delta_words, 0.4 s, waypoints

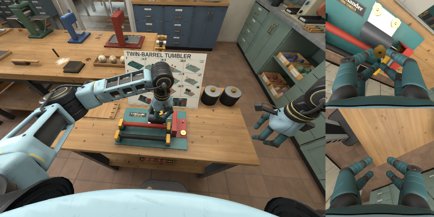R 361 405 175, 0 100 1, 53 0 85, 30, tips 18 -23 131, 19 23 131, -19 23 131, -19 -23 131. L -5 460 291, -1 100 -2, 90 2 44, 20, tips 18 18 131, 19 -18 130, -19 -5 130, -19 6 130. Base. Camera 581, 0 81 58, 100 0 0

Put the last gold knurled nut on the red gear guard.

R right 0 tipaway 0 close 1t500500500i500499500m500499499r500500500 L right 82 down 1 away 10 ccw 33 close 15t500491497i500514495m500511495r500489495 B500500500
